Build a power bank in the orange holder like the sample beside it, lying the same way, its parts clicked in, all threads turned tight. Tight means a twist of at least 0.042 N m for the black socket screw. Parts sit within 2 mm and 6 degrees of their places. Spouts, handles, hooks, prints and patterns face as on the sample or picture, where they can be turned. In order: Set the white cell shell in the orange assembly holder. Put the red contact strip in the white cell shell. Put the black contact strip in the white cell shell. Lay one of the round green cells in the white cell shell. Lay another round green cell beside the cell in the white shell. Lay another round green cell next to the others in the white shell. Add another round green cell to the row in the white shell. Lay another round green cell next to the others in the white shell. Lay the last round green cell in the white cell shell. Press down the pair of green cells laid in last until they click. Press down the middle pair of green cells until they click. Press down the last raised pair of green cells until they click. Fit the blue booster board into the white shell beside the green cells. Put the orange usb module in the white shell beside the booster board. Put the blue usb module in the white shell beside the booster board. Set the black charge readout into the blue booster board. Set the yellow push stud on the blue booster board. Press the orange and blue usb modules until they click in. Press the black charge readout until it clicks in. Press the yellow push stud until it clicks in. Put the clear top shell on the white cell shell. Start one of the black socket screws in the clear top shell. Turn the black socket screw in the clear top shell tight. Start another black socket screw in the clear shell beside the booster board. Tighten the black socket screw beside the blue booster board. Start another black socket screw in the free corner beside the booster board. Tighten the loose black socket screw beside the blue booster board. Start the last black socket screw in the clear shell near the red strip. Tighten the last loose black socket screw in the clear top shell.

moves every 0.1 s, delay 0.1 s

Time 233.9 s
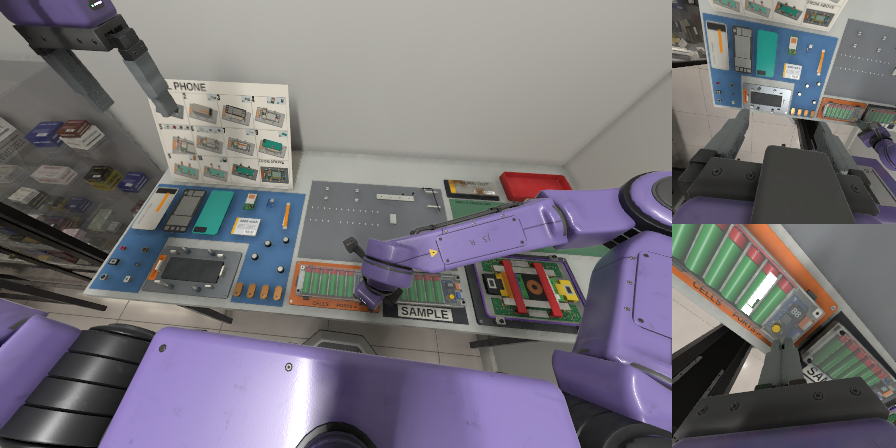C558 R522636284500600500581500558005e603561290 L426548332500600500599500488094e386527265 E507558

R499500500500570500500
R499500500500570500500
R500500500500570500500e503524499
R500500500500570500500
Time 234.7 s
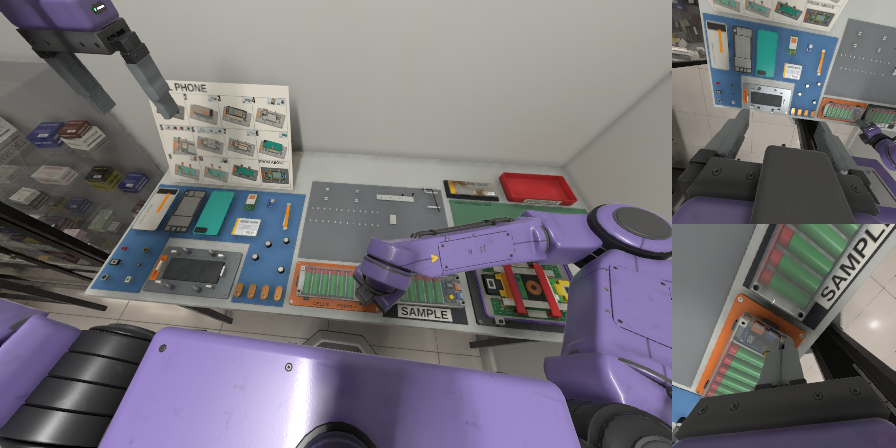C558 R522637284500600500543500410005e605577288 L426549331500600500599500488094e386527266 E507558

R500500500500534500500
hold
hold
hold
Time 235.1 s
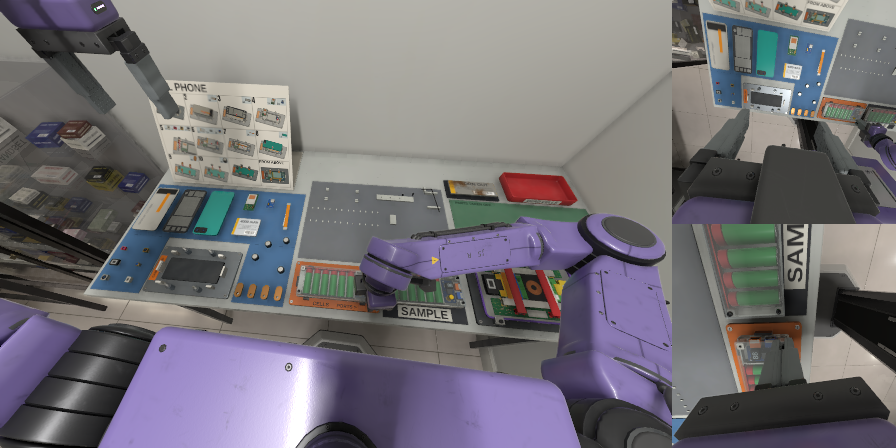C558 R522637284500600500506500400005e605580288 L426549332500600500599500488094e386527266 E507558

R500500500500485500510
R500500500500469500507
R500500500500451500500
R500499500500440500500
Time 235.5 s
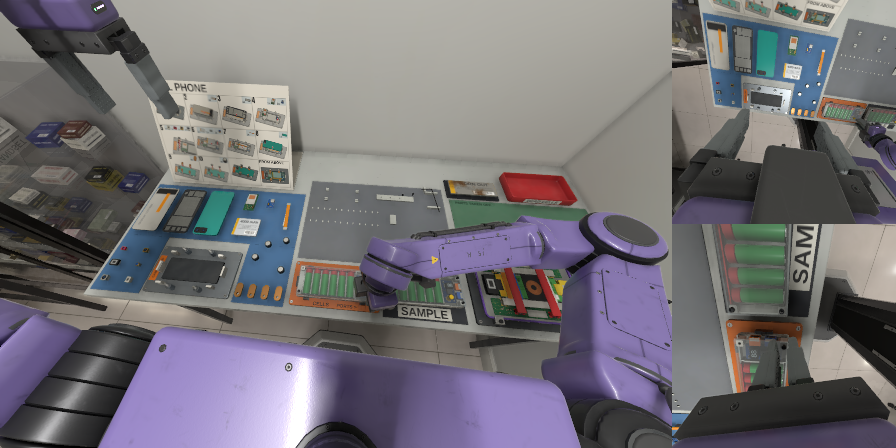C558 R522637284500600500529500404012e605576289 L426549332500600500599500488094e386527266 E507558

R500500500500433500500
R500500499500431500500
R500500500500430500500
R500499500500430500500
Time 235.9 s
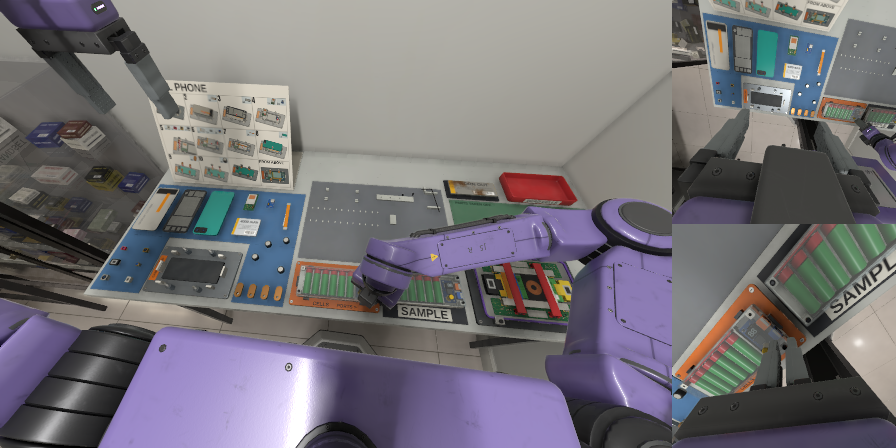C558 R522637284500600500590500456012e604568290 L426549332500600500599500488094e386527266 E507558

R500499500500430500500
R500500500500431500500
R500500500500431500500e496485500
R500500500500430500500
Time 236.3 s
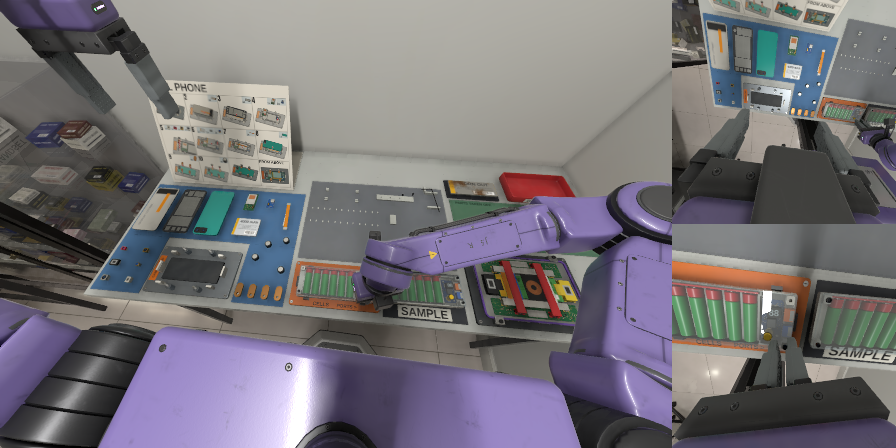C558 R522637284500600500591500541012e602561290 L426549332500600500599500488094e386527266 E507558

R500499500500430500500
R500499500500430500500
R500500500499431500500
R500500500499431500500
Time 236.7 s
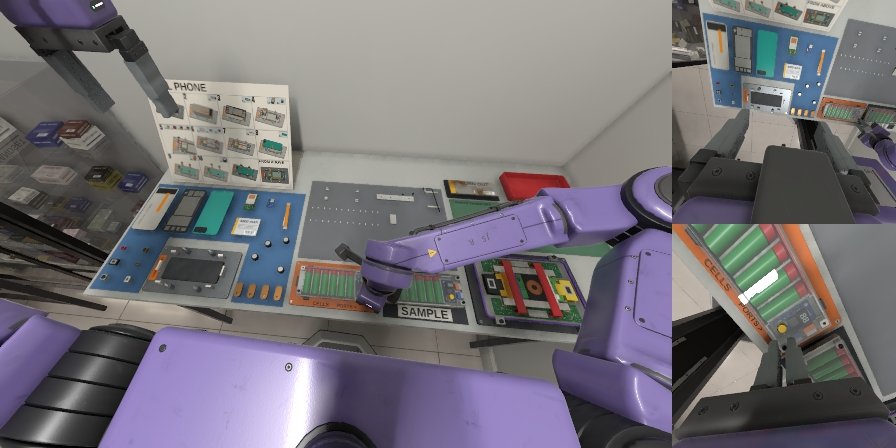C558 R522637284500600500537500593012e601556290 L426549332500600500599500488094e386527265 E507558

R500500500500431500500
R500500500500430500500
R500500500500430500500
R500500500500430500500e496489498
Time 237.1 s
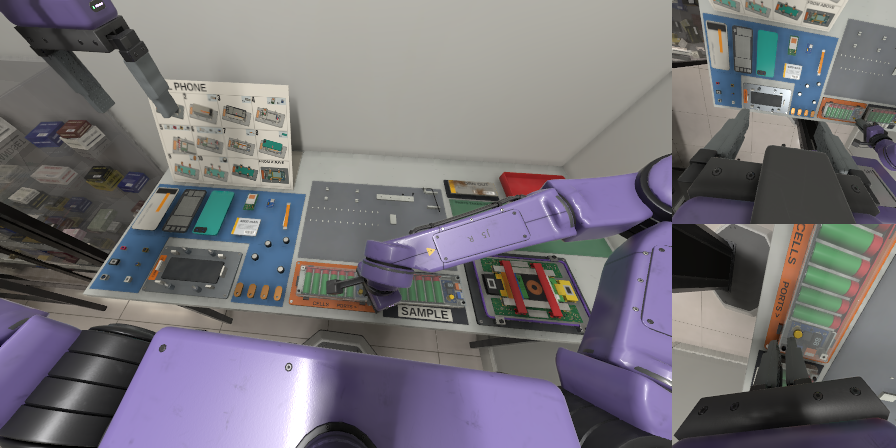C558 R521637284500600500444500583012e598549289 L426549332500600500599500488094e386527266 E507558

R500499500499431500500
R501500500500431500500
R501500500500431500500
R500500500500430500500
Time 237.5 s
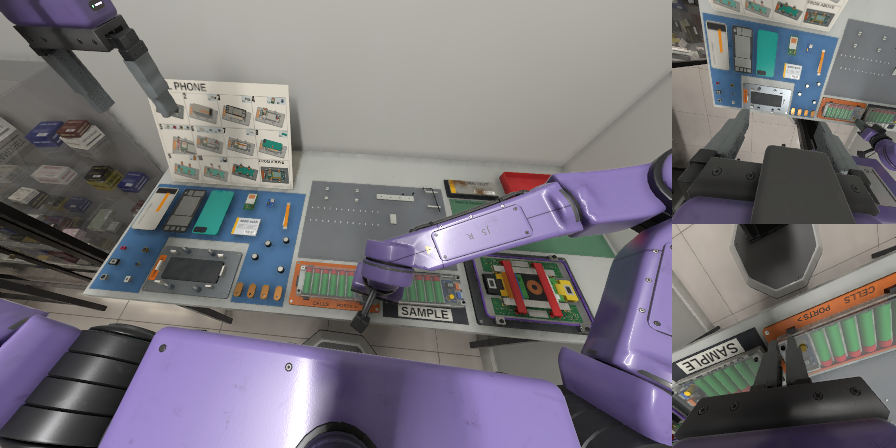C558 R522636284500600500401500510012e597544288 L426549332500600500599500488094e386527265 E507558

R500500499500430500500
R500500500500431500500
R500500500500438500500
R500500500500447499500
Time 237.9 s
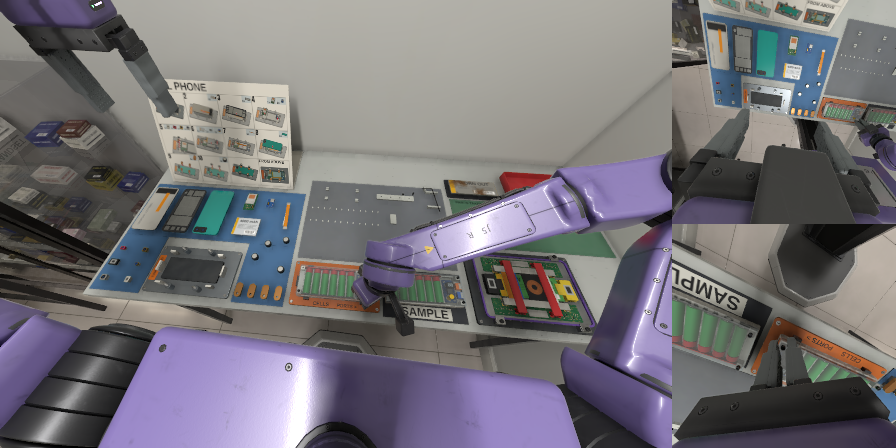C558 R522636284500600500428500431012e595540287 L426549332500600500599500488094e386527266 E507558

R500499500500466499500
R500499500500484500500
hold
hold
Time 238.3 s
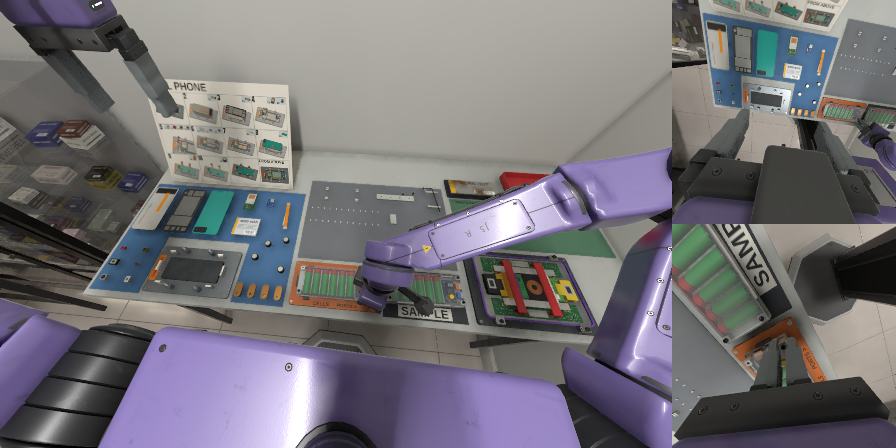C558 R522636284500600500460500408012e594539287 L426549332500600500599500488094e386527266 E507558

hold
R500500500500515500488
R500500500500531500500
R500500500500549500500
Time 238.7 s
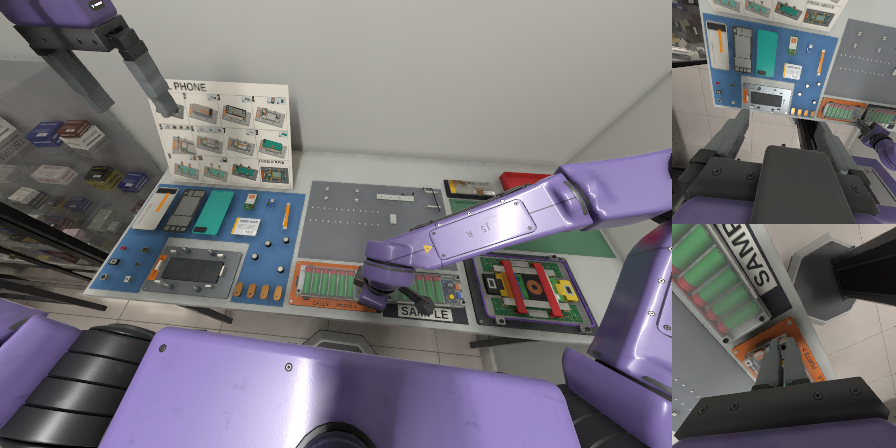C558 R522636284500600500451500413005e594539287 L426549332500600500599500488094e386527266 E507558

R500500500500560500500
R500500500500567500500
R500500500500569500500e507514503
R500500500500570500500
